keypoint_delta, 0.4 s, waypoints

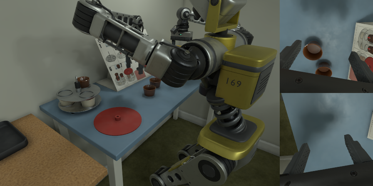R 230 293 1061, 0 100 0, -87 0 49, 70. L -28 311 854, -1 100 0, -58 -1 81, 95. Base. Camera 463, 0 46 89, 100 0 0

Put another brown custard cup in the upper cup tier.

R501500500 L569520510524500512480500488 B500500500
